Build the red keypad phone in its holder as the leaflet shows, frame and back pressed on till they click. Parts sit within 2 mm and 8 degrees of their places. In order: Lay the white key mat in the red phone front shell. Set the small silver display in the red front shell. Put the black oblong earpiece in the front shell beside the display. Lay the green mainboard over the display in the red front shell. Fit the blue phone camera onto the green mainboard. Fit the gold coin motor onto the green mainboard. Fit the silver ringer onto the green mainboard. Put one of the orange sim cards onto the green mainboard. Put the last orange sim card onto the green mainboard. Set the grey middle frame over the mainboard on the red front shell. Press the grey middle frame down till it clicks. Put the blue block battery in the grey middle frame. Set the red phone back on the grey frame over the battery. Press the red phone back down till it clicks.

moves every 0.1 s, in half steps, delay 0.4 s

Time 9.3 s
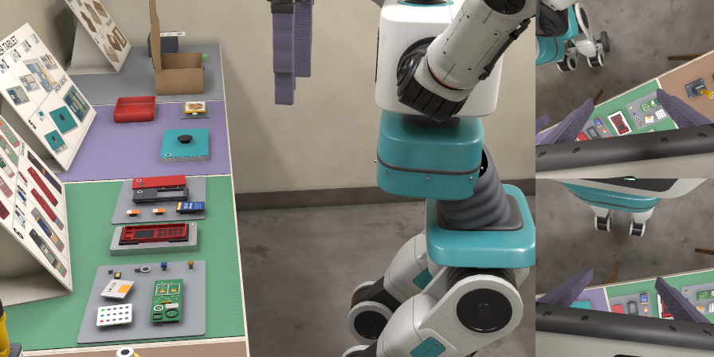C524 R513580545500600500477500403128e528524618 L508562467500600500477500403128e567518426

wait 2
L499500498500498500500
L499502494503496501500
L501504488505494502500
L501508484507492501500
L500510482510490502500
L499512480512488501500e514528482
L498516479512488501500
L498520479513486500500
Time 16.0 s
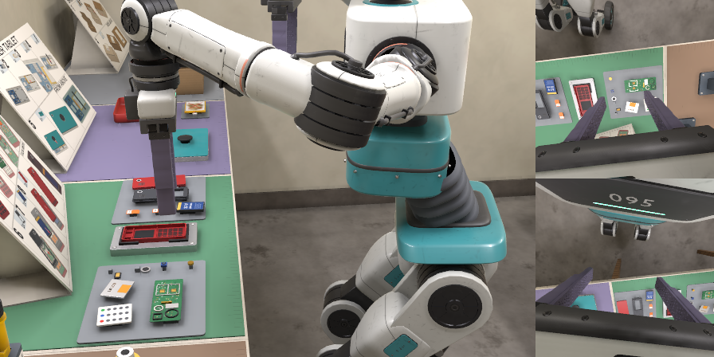C524 R510580556500600500482500402128e513523630 L460605462501600500511500401071e519553419

R545500547e525504543 L455560448499496503500
R545500547e529504542 L465550459
R543500543 L474534473501498502500
R535500536 L485520487
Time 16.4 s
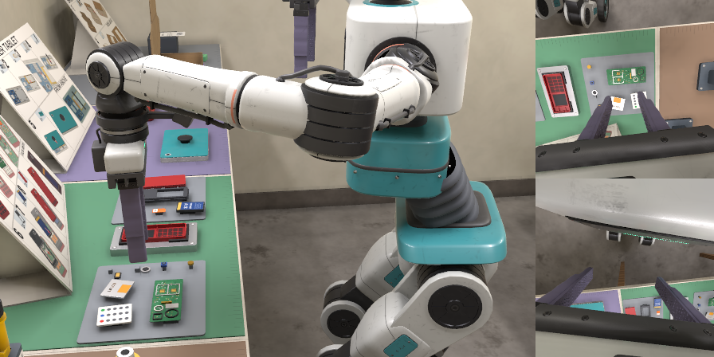C524 R520580566500600500482500402128e518523641 L450619450501600500515500401052e517556419

R523500524 L496512497
R512500512 L500506500
L500502500
hold
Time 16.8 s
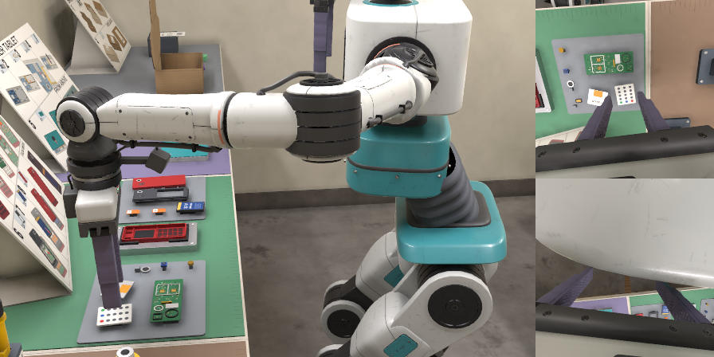C524 R530580576500600500482500402128e525524650 L442630441501600500517500401052e514558421

hold
L501512502
L502526504
L504530503500498500500
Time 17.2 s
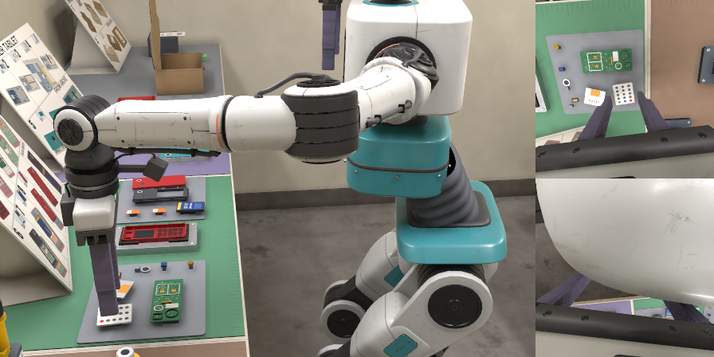C524 R533580579500600500482500402128e527525653 L441632440500600500517500401052e514558421

L501524502
L500516500
L500510500
L500504500
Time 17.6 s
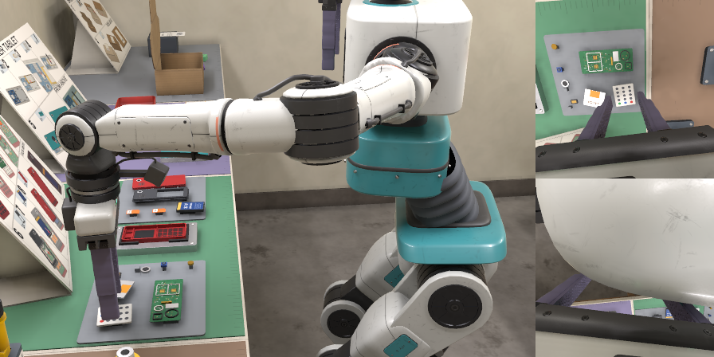C524 R533580579500600500482500402128e527524653 L442635441500600500517500401052e513559421

hold
hold
L500500500500500500490
hold
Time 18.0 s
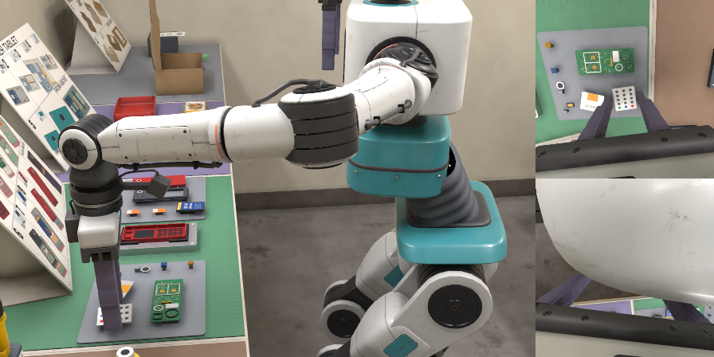C524 R533580579500600500482500402128e527524653 L442639441500600500518500402052e513560421

hold
hold
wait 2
L500492500
L500486504
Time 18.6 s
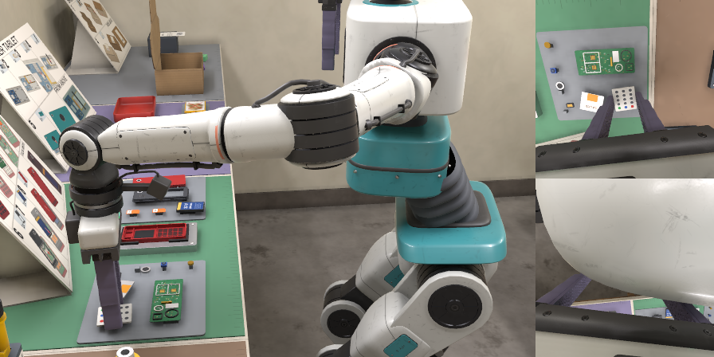C524 R533580579500600500482500402128e527524653 L442639441500600500518500402044e513560421

L504484522500502500500
L508486545
L515488573500504500500
L520488597500506500500
L523490607
L523492607500504500500
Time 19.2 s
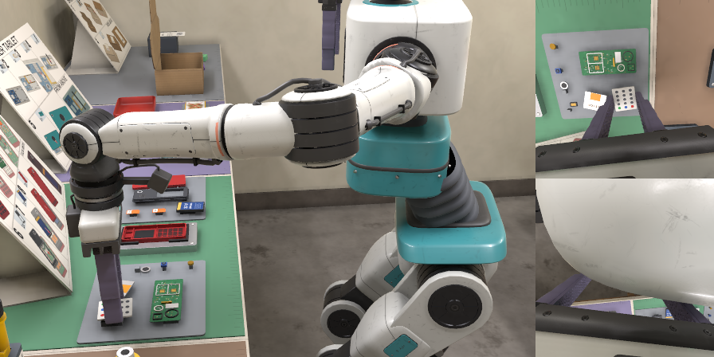C524 R533580579500600500482500402128e527524653 L442636443500600500517500401044e513559421

L523494607502506499500e463476529
L523496607502506499500e456476537
L523498607502504499500
L523502602502504499500
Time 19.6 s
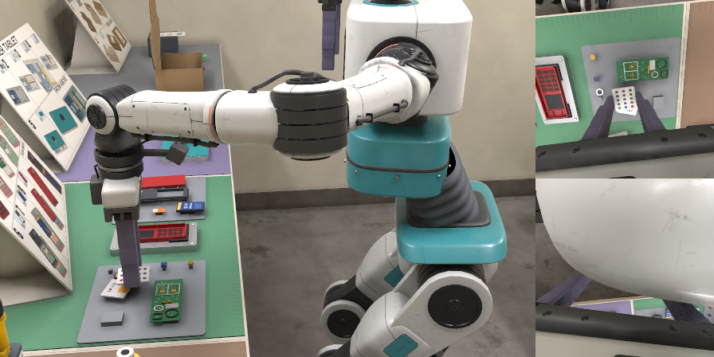C524 R533580579500600500482500402128e527524653 L446634463499600499514500401044e510557423

L516504583502504499500
L512506557502504499500
L507508528
L502510508
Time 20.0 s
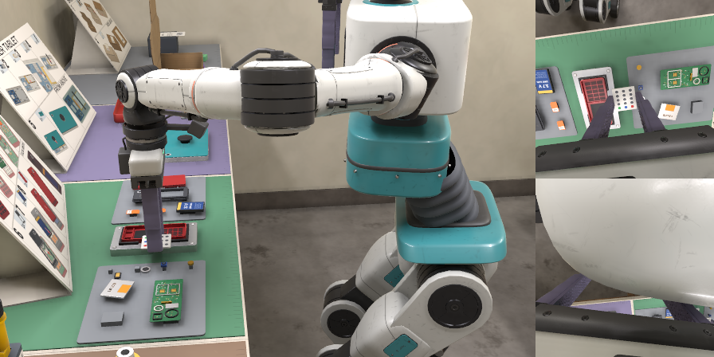C524 R533580579500600500482500402128e527524653 L452633486500600499510499401044e500553431

hold
hold
hold
L499500498
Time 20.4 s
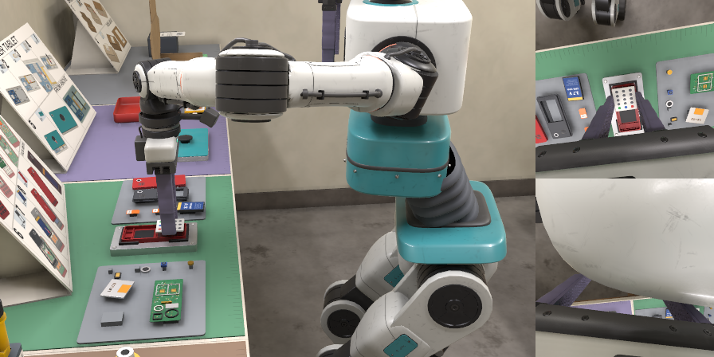C524 R533580579500600500482500402128e527524653 L455634500500600500508500400044e494552437

L500500496
L500504496
L499506498
L500504500
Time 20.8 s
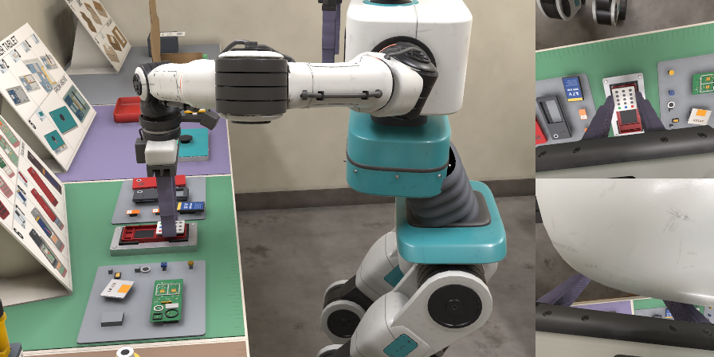C524 R533580579500600500482500402128e527524653 L455635500500600500508500400044e494552437

hold
hold
hold
hold
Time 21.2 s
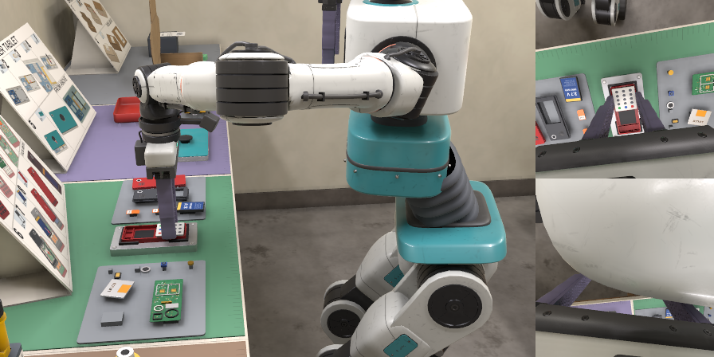C524 R533580579500600500482500402128e527524653 L455636499500600500508500400044e494553437

L501500502
hold
hold
hold
L500500500500500500506
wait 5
L500494500
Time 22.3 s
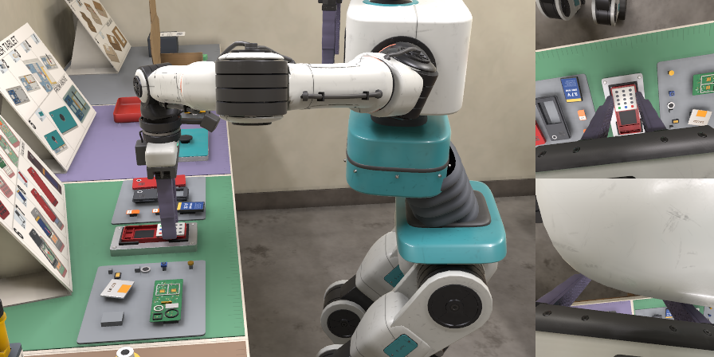C524 R533580579500600500482500402128e527524653 L455636499500600500508500400050e494553437

L499488498500498500497
L495486485500486500500e510488493
L489490468500470500500
L481492447500454500500
L475494430500440500500
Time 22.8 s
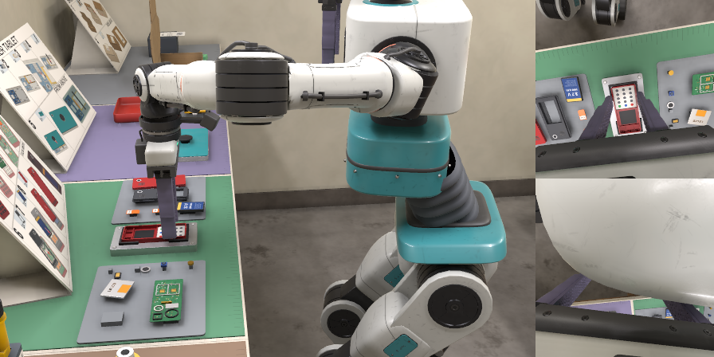C524 R533580579500600500482500402128e527524653 L455635499500600500508500400050e494552437

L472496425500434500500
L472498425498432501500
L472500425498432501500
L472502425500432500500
